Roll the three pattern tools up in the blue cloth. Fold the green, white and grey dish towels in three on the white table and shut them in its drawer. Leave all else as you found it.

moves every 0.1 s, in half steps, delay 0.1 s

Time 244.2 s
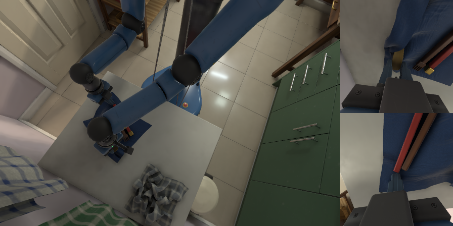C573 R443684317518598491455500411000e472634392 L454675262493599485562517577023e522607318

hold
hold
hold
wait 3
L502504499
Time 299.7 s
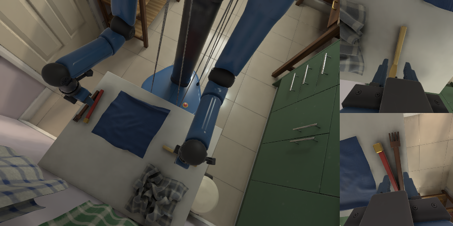C573 R418675315500600500411500545035e462631380 L527675254500600499545501589041e561629326

L500498500
hold
R501500502500498500509
R504506504 L499508503
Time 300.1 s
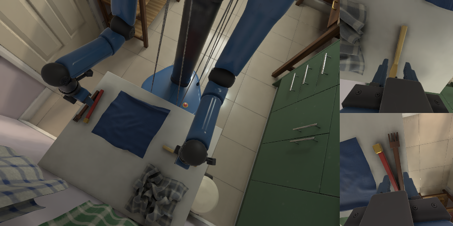C573 R418675315500600500411500546035e462630380 L527675254500600499545501589041e561629326

R508514512500496500525 L498516505502502499500
R513522518500492500500 L496524506
R514526520500492500500 L496528506500502500500
R510528515500494500500 L498530505
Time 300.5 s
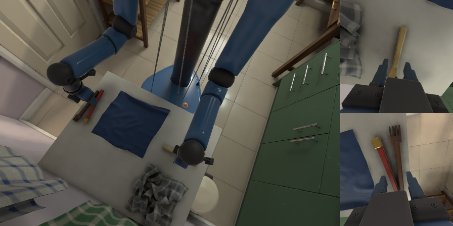C573 R421679318500600500409500542058e464631383 L526679255500600500546500589041e561629326

R503528505 L499526503
R501524502 L500520500
R500516500 L499514498
L500508500
